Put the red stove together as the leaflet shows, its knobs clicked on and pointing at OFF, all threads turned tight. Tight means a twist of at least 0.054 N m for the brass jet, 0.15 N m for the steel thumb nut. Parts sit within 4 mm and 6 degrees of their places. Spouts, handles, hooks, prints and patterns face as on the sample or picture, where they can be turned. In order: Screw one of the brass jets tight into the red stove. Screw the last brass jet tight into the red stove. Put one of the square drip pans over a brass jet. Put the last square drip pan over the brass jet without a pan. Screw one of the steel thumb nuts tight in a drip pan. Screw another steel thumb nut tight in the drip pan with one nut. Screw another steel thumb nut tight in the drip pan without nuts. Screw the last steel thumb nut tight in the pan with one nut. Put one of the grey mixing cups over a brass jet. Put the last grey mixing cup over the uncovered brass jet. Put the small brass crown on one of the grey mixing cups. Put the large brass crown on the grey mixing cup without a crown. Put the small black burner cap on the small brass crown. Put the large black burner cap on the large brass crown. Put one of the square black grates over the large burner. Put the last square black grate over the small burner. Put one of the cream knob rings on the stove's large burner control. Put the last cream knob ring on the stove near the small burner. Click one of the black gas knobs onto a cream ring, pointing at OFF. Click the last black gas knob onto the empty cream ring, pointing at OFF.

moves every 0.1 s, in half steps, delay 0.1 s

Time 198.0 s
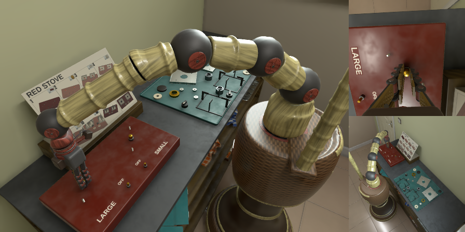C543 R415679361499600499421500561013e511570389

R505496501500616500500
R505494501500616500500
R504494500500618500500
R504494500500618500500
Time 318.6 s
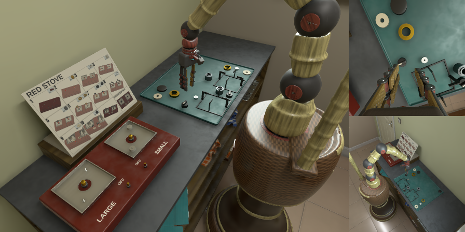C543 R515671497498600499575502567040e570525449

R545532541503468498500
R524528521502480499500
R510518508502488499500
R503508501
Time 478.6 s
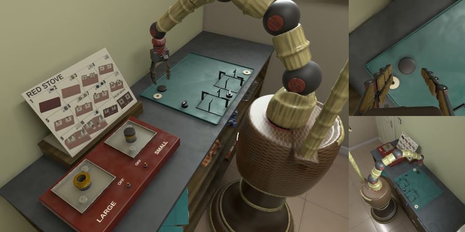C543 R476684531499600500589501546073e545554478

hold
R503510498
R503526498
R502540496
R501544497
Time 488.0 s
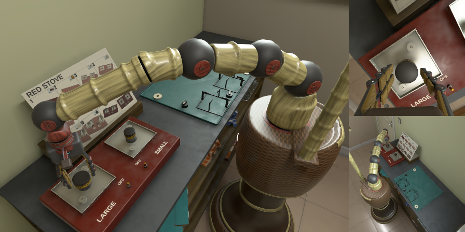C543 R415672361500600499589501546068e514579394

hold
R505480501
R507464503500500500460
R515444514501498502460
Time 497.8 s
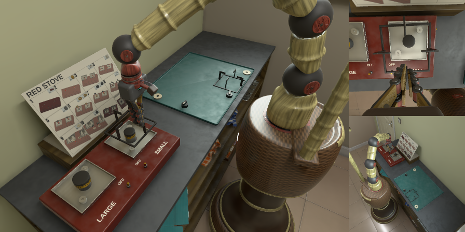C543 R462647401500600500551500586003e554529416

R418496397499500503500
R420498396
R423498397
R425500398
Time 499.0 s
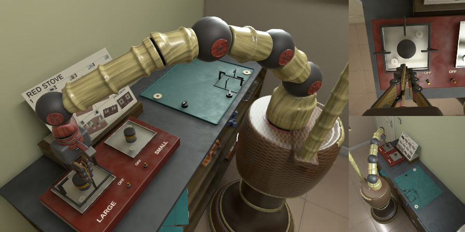C543 R426661353500600499553501585003e523564391

R503504501
R503498501
hold
R504494502501500502500
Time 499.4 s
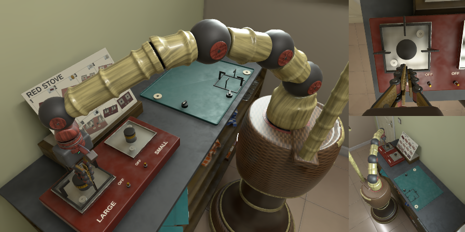C543 R426663353500600499553501585003e522565391

hold
hold
R504498502
R504502502
R504506502
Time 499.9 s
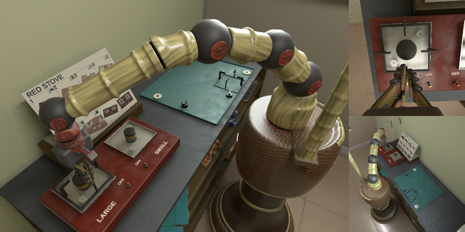C543 R426664353499600499553501585003e522565391

R504508502
R504508502
R504508502
R504506502
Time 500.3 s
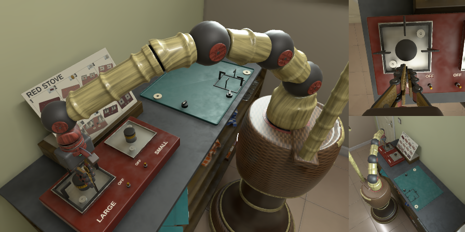C543 R426667353500600499553501585003e522566391

R504504502
R503502501
R503502501
hold
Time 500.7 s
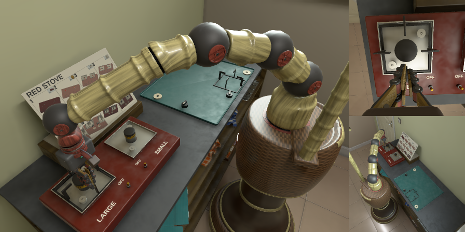C543 R426669353500600499553501585003e522567391

R504496502
hold
hold
R504498502500500500510
R504498502500500500509
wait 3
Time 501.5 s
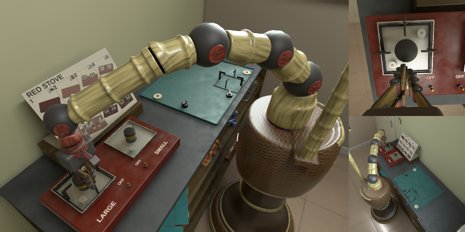C543 R426669353499600499553501585003e521568391

hold
hold
hold
hold
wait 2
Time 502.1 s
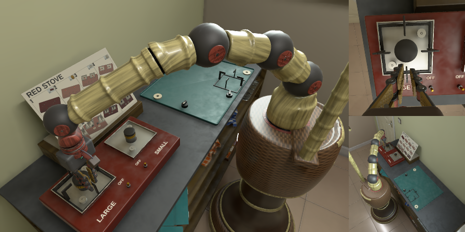C543 R426669353499600499553501585015e521568391

hold
R504494502
R505494504
hold
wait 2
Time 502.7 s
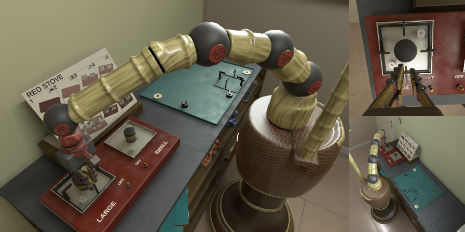C543 R427669354499600499553501585015e522567391

R505482501
R507466503500500500503
R513444511
R524436525
R552442555
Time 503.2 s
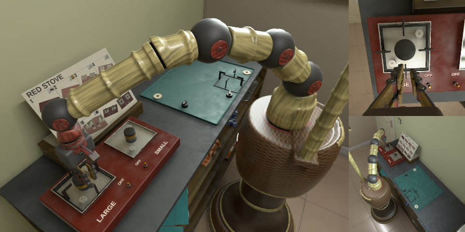C543 R427664354500600499553501585015e523564392

R578464584
R591482599
R592492601
R591502599
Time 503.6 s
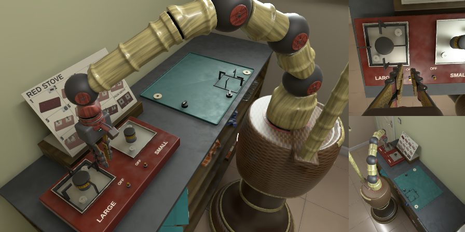C543 R441656370499600499553502585018e535546401

R591506599
R591506599
R591504599
R591502599
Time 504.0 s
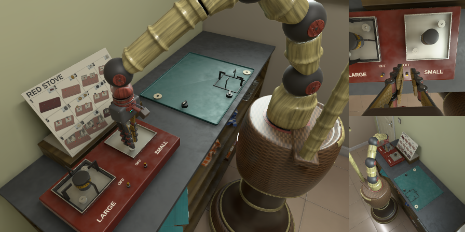C543 R460657391499600499553502585018e550533412

R592504601
R592504601
R590504600
R590504600
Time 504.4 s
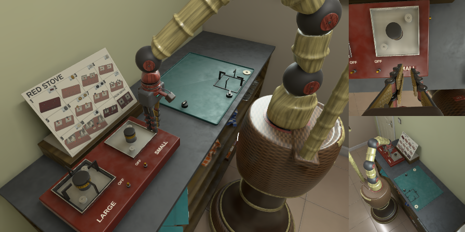C543 R479658412498600499553502585018e564525421

R590504600
R591506599
R592504601
R592504601
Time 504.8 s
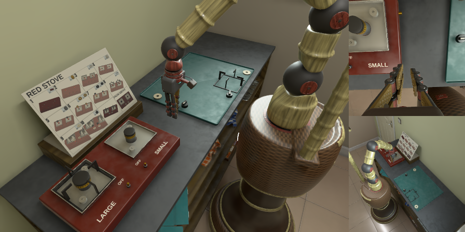C543 R497660433498600499553502585018e577520429

R590504600
R590506600503500498500
R590506600
R591504602
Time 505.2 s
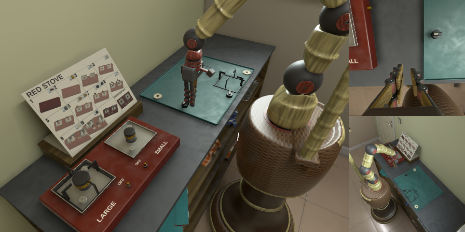C543 R516662454498600499553502585018e588518433

R591504602
R591504602
R590506600
R588504601
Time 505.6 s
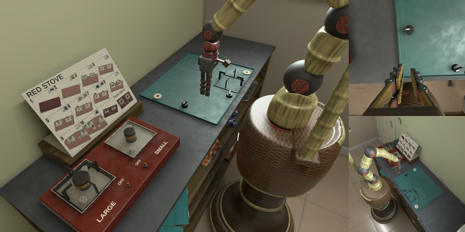C543 R535663475498600499553502585018e596517437

R590504600
R591504602
R591506602
R589504603
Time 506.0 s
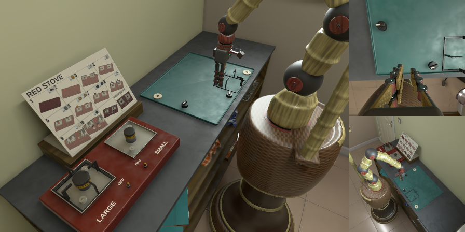C543 R554665496498600499553501585018e599517442

R589504603
R591506602
R590508600
R583512593
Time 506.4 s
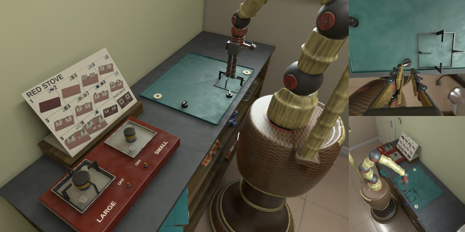C543 R573667517498600500553501585018e601519453

R572516583
R557524564
R540530544
R521526524
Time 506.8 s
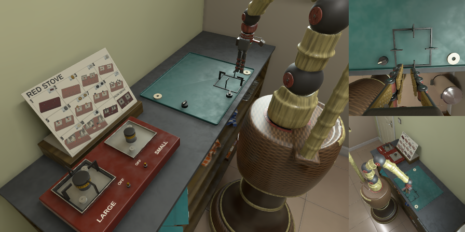C543 R588671534499600500553501585018e604523466

R509518511502500499500
hold
hold
R502496499
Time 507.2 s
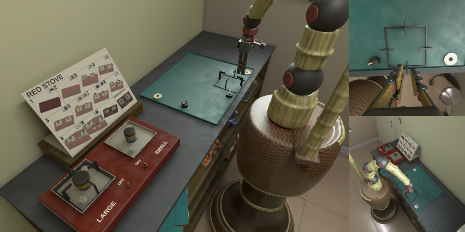C543 R591676537499600500553500585018e604526471

hold
hold
hold
R498498497
hold
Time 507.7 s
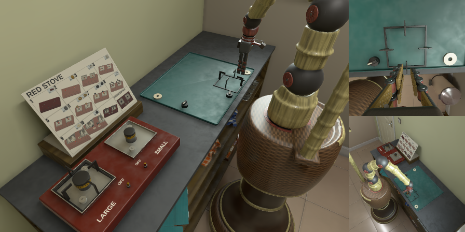C543 R591676537499600501553500585018e604526471

R500498496
hold
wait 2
R500506500
R498518504500502500500
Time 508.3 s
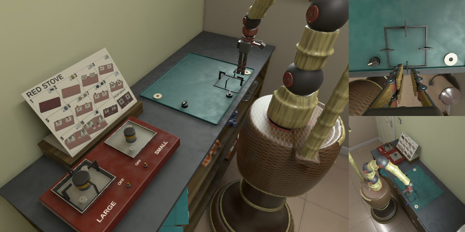C543 R590676537499600501553500585018e604526471

R498528501
R500530500
R501528497
R502522496
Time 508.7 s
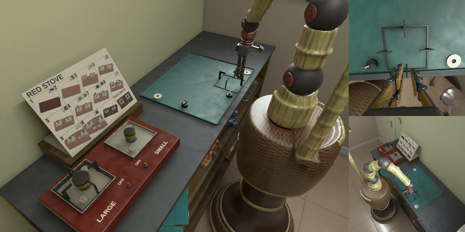C543 R590682538500600500554500584018e603529475

R502514496
R501508497
hold
hold
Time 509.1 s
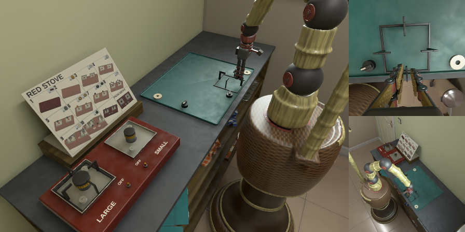C543 R590686538500600500554500584018e603531478

hold
R503496498501500502482
hold
hold
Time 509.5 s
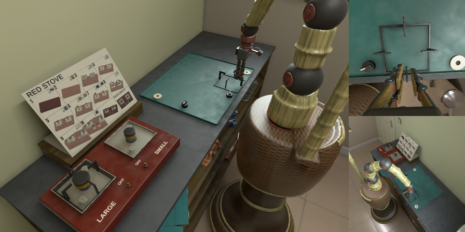C543 R590686538499600501554500584018e603531478

hold
hold
hold
hold
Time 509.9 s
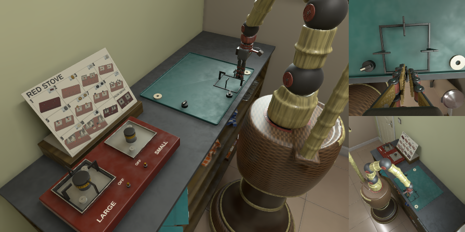C543 R590686538499600501554500584004e603531478

hold
hold
hold
hold
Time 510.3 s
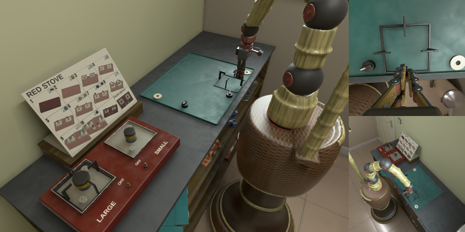C543 R590686538499600501553500585003e603531478

hold
hold
hold
R501482497
R501464497
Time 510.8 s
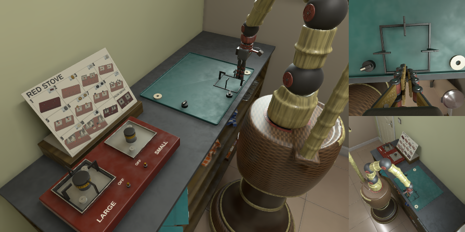C543 R590686538499600501554500584003e603531478

R497440495502500499500
R491424485
R463420461
R434432432
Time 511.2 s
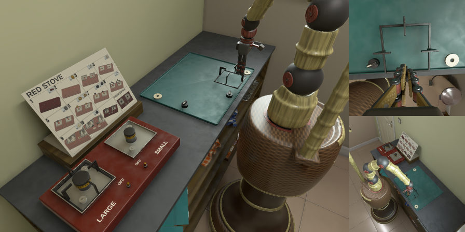C543 R589676537500600501553499584003e604526470

R415452411
R408464408
R407474406
R407476406
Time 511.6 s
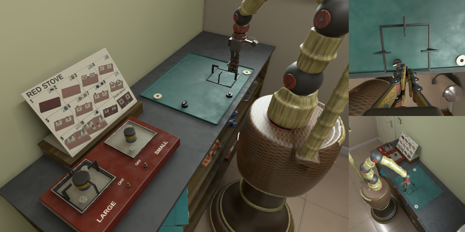C543 R573665520501600502554498584003e601519454

R409476405
R407476406
R406476405
R406476405
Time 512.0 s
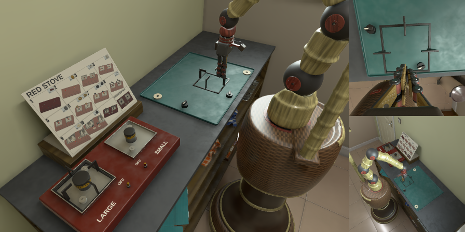C543 R553660501501600502554498584003e599517443

R407476406
R407476406
R405476407
R405476407
